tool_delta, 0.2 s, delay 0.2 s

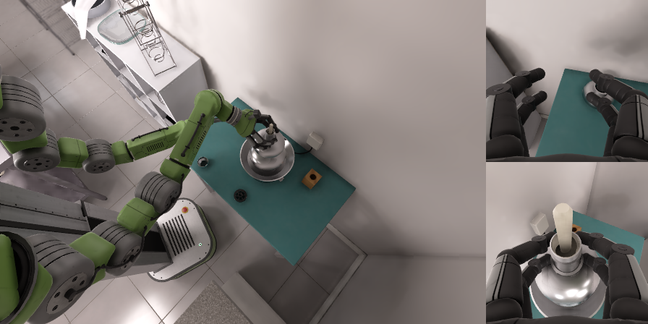R 71 757 386, 80 57 -19, -23 0 -97, 20, tips 19 -19 144, 18 17 144, -18 29 146, -18 -30 147. L -157 932 639, 47 43 77, 86 0 -52, 59, tips 18 37 146, 18 -38 146, -18 -38 146, -18 38 146. Base. Camera 1065, -4 93 36, 100 4 0

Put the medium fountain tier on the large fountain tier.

R481499513500500500496t500499500i500501500m500489498r500512497 L500500500500500500501t500500500i500500500m500499500r500500500 B500500500
